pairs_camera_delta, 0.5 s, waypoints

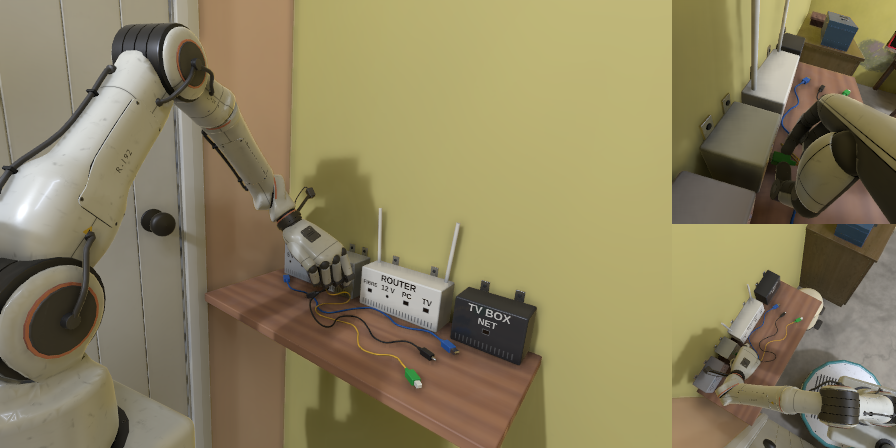R -3 158 943, 21 85 48, 71 21 -67, 2, tips 23 50 154, 25 82 157, 9 64 89, -14 62 80, -32 59 72. Base. Camera 1228, 5 -97 -23

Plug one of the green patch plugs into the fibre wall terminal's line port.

position x=+5 y=+0 z=+6 rotation rx=-0.1 ry=-0.1 rz=+0.0 grip=-2 thumb thumb_x=+5 thumb_y=+24 thumb_z=-12 index index_x=+5 index_y=-24 index_z=-15 middle middle_x=+0 middle_y=+0 middle_z=+0 ring ring_x=+0 ring_y=+0 ring_z=-1 little little_x=+1 little_y=+0 little_z=+0 | base forward=+0 left=+0 turn_left=+0.0
